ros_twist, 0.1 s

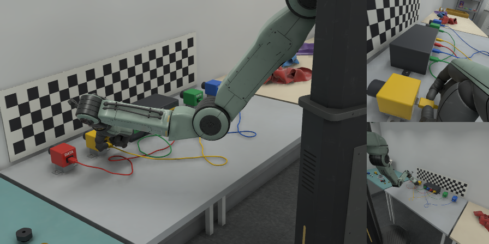R 551 391 37, 40 12 -91, 32 -95 2, 3, tips 22 40 128, 24 71 131, 8 54 76, -14 52 67. Base. Camera -907 787 744, 84 -38 -39, -43 -90 -3

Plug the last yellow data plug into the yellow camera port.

twist: {linear: {x: 0.013, y: -0.002, z: -0.004}, angular: {x: -0.02, y: 0.01, z: -0.14}}
gripper: {position: 0.000}
thumb: {thumb_x: 0.000, thumb_y: 0.000, thumb_z: 0.000}
index: {index_x: 0.000, index_y: 0.000, index_z: 0.000}
middle: {middle_x: 0.000, middle_y: 0.000, middle_z: 0.000}
ring: {ring_x: 0.000, ring_y: 0.000, ring_z: 0.000}
cmd_vel: {linear: {x: 0.000, y: 0.000}, angular: {z: 0.00}}
